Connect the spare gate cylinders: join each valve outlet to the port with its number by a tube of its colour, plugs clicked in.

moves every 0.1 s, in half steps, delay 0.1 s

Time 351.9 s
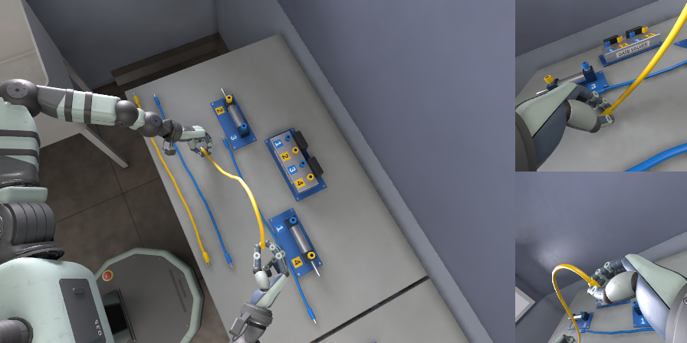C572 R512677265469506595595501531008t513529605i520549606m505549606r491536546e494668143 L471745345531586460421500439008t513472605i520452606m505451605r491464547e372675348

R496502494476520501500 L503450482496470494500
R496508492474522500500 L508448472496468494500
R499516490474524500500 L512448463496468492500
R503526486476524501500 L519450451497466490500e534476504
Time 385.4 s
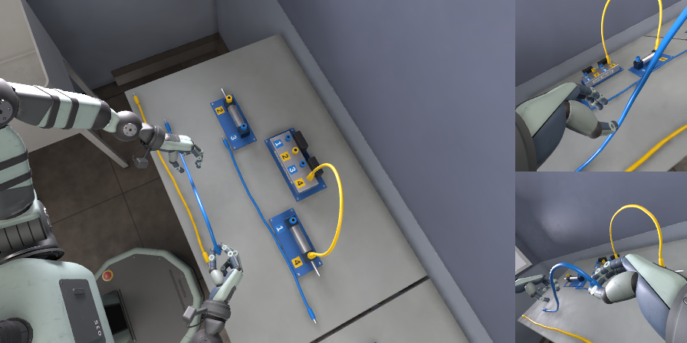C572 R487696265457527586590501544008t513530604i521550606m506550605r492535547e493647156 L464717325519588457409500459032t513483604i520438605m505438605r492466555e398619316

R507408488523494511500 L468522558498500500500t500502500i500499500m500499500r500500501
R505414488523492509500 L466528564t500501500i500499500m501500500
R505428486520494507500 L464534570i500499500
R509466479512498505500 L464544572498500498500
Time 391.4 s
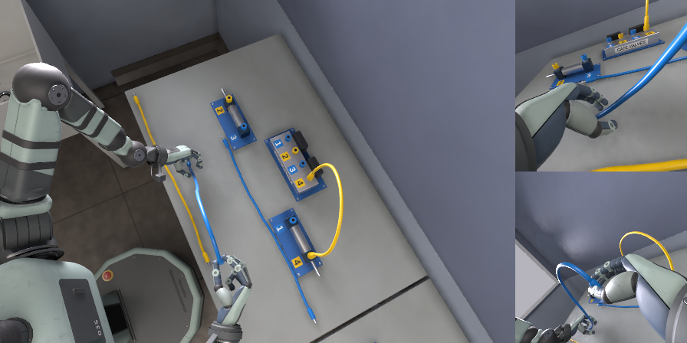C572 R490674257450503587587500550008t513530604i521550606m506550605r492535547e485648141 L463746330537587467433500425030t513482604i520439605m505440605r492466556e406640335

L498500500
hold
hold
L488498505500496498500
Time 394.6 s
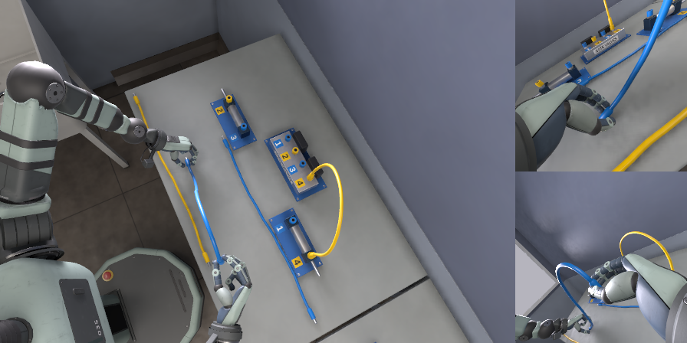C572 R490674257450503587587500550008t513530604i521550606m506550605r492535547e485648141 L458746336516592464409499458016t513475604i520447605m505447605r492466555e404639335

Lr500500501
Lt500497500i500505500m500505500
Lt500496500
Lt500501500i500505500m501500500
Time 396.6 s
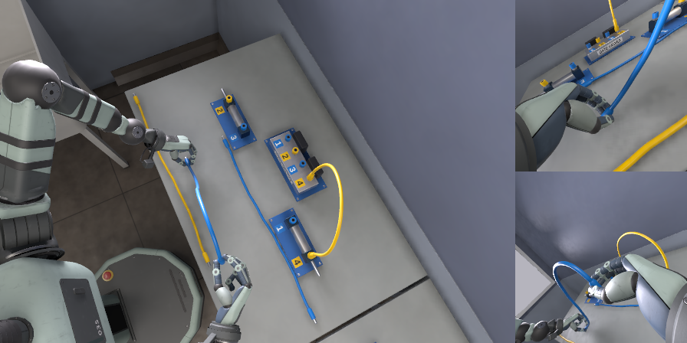C572 R491674257454508588589502546008t513530604i521550606m506550605r492535547e484645141 L458743336520592465412501452008t513471604i520451605m505450605r492466548e402637334

R515506513476526499500 L506454496494468492500
R525512518478526499500 L508456496495466490500r500499499
R533518524480526499500 L512458495495466490500
R536522528480524499500 L516462493493468488500
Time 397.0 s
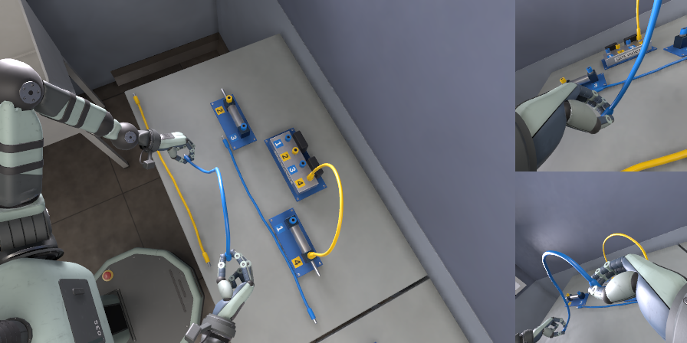C572 R495677260471523593596507528008t513530604i521550606m506550605r492535547e478632148 L460734336534588468426504433008t513471604i520451605m505450605r492465548e399630329

R536528530482524497500 L519464491493468488500
R538534530482524497500 L517464491493468486500
R540538530484524499500 L519466489493470484500
R540540532488524499500 L521470491493470484500
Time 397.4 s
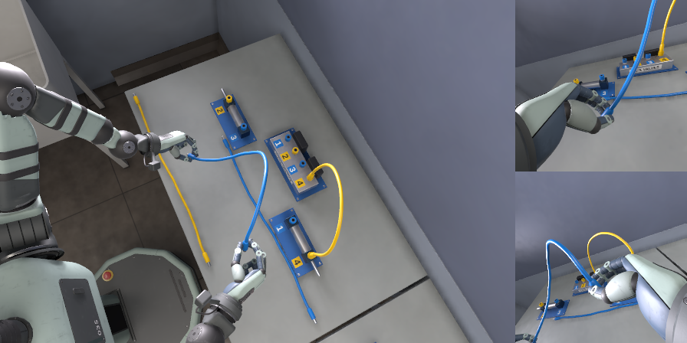C572 R505683266489537592599508509008t513530604i521550606m506550605r492535547e475622166 L464726335549583473445506417008t513471604i520451605m505450605r492464547e400625323

R540542532490522497500 L530474494491470483500
R538544530492522498500 L542476498491472481500
R533544526494522498500 L558482505491474477500
R529544524498520498500 L571486512491474475500
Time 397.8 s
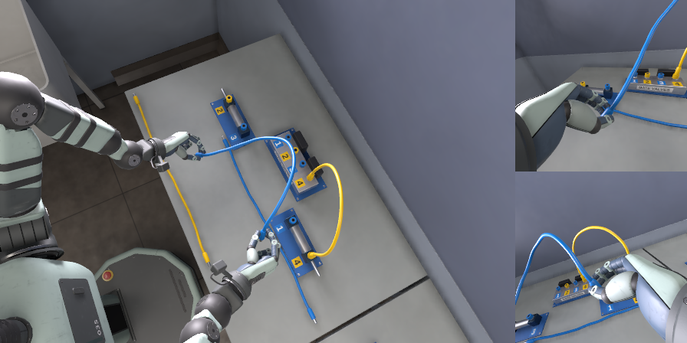C572 R515692273505544590599507491008t513530604i521550606m506550605r492535547e475621187 L471720334564574481466506406008t513471604i520451605m505450605r492464547e408622315

R527542522500518496500 L581490517491478477500
R525540520502514496500 L587494519493482478500
R525538520504512496500 L587498523493484478500
R525538520506512496500 L587500525493486478500
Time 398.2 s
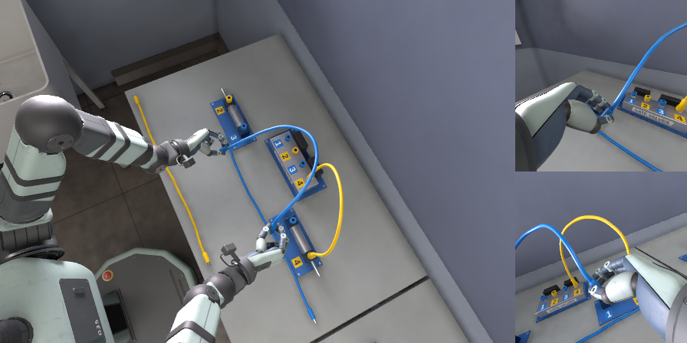C572 R522702278518544588597504478008t513530604i521550606m506550605r492535547e476627203 L489718338578561489482505402008t513471604i520451605m505450605r492464547e424625308

R525538520510512495500 L585500527493486476500
R525536518512510495500 L584500529495488476500
R527534514512508493500 L584500533495490476500
R529532514514508493500 L582500535496492474500
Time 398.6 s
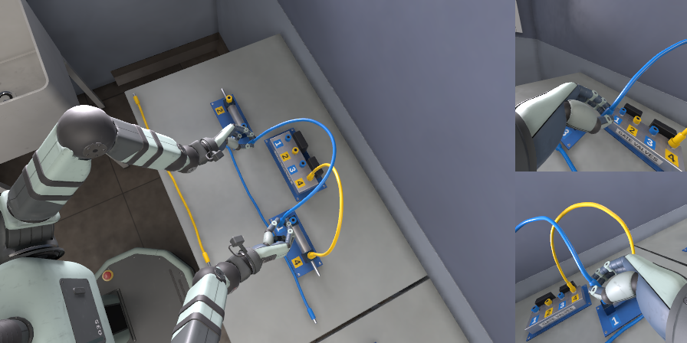C572 R528710283527538589595502470008t513530604i521550606m506550605r492535547e481637212 L509718344588546494492502400008t513471604i520451605m505450605r492464547e434636310

R529528512519506491500 L580502535498492472500t501483494
R529522512523506491500 L578502535498494470500
R523516509527504492500 L564502530498496468500
R516512505529502490500 L547500523498498466500
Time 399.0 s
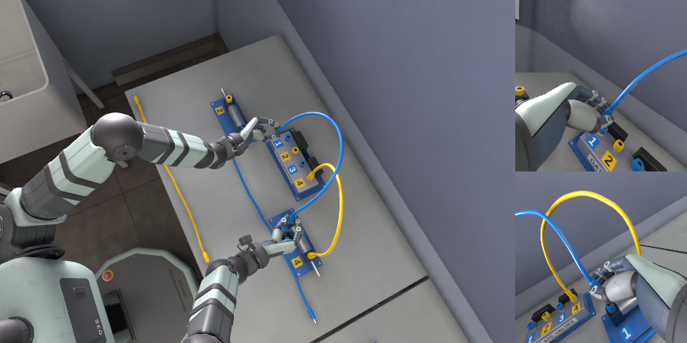C572 R535716286533524591594501466008t513530604i521550606m506550605r492535547e485648217 L527718352596527498498500400008t512471604i520451605m505450605r492464547e441650314

R508506500525500489500 L523500513500500470500
R502502498521500491500 L510498505501500476500
R500498496512500495500 L502498500501500486500
hold
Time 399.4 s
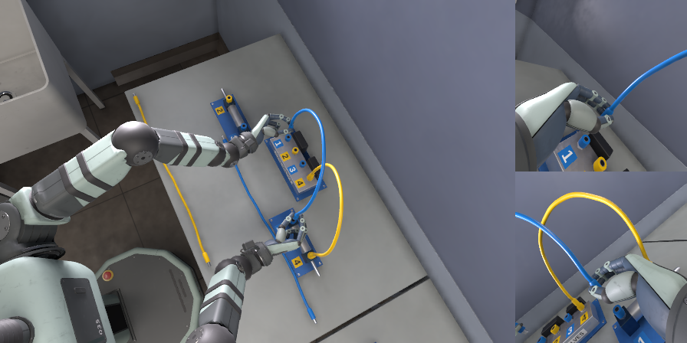C572 R538717287534505594594500466008t513530604i521550606m506550605r492535547e488657219 L535718356600506498498500400008t512471604i520451605m505450605r492464547e445662316

hold
hold
hold
hold
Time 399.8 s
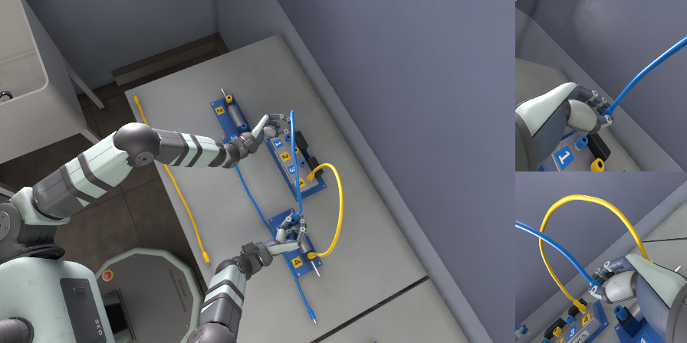C572 R538717287534503594594500466008t513530604i521550606m506550605r492535547e488657219 L535718356600504498498500400008t512471604i520451605m505450605r492464547e445663316

L498496496
hold
hold
hold
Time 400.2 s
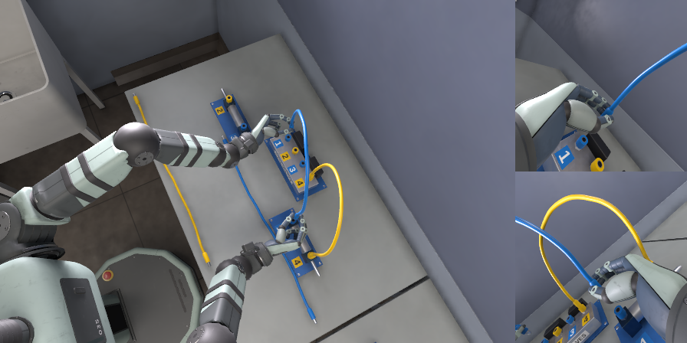C572 R538717287534503594594500466008t513530604i521550606m506550605r492535547e488657219 L535718356600504498498500400008t512471604i520451605m505450605r492464547e445663316

hold
R500516500502500496500 L500516498500500504500
R504534502504500494500 L502534498497500510500
R504542502 L502542498
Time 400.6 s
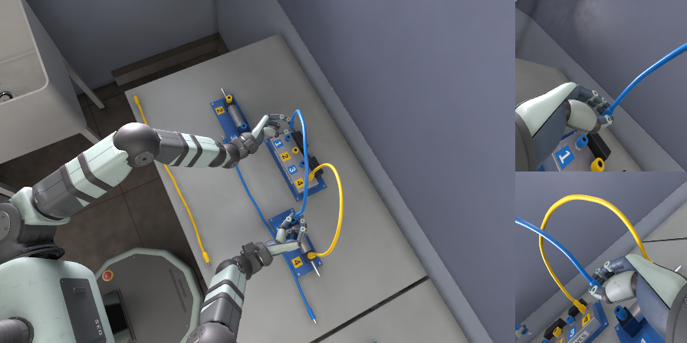C572 R538718287534502594594499466008t513530604i521550606m506550605r492535547e488659220 L535719356600505498498500400008t512471604i520451605m505450605r492464547e445663316

R500536500 L500534498
R496522498 L496520496
L496504496
hold
